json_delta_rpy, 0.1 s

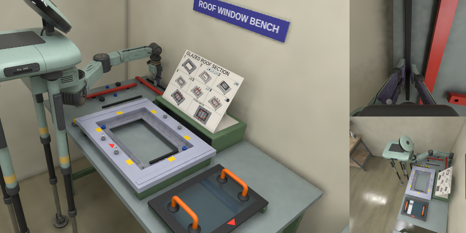R 896 205 32, 13 1 -99, -99 -7 -13, 11. Base. Camera -259 -1284 953, 57 63 -53, 77 -63 8

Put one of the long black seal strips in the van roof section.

{"arm": {"position": {"x": -9.8, "y": -2.8, "z": 14.1}, "rotation": {"roll": 0.0, "pitch": 0.0, "yaw": -0.3}, "grip": 0.05}}
